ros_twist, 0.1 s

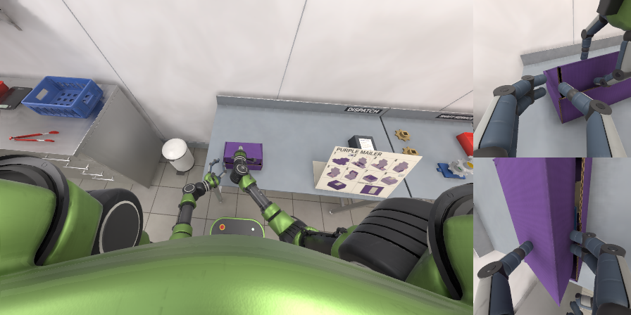R 516 11 114, 47 1 -88, -88 -1 -47, 57, tips 0 -39 146, 12 35 147, -12 35 147. L 468 126 121, 96 -27 -8, -28 -93 -24, 18, tips 0 18 145, 12 -17 146, -12 -16 146. Base. Camera 94 5 962, 44 3 -90, 7 -100 0

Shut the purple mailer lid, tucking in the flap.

right_twist: {linear: {x: -0.022, y: -0.002, z: 0.011}, angular: {x: 0.02, y: 0.30, z: 0.00}}
right_gripper: {position: 0.060}
right_thumb: {thumb_x: 0.000, thumb_y: 0.000, thumb_z: 0.000}
right_index: {index_x: 0.000, index_y: 0.000, index_z: 0.000}
right_middle: {middle_x: 0.000, middle_y: 0.000, middle_z: 0.000}
left_twist: {linear: {x: 0.000, y: 0.000, z: 0.000}, angular: {x: 0.00, y: 0.00, z: 0.00}}
left_gripper: {position: 0.018}
left_thumb: {thumb_x: 0.000, thumb_y: 0.000, thumb_z: 0.000}
left_index: {index_x: 0.000, index_y: 0.000, index_z: 0.000}
left_middle: {middle_x: 0.000, middle_y: 0.000, middle_z: 0.000}
cmd_vel: {linear: {x: 0.000, y: 0.000}, angular: {z: 0.00}}
